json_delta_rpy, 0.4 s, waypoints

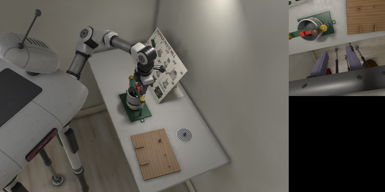R 509 -287 349, -1 2 -100, -58 -81 -1, 42. Camera -199 -634 1304, 56 26 -79, 52 -85 9

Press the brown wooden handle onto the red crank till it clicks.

{"done": true}
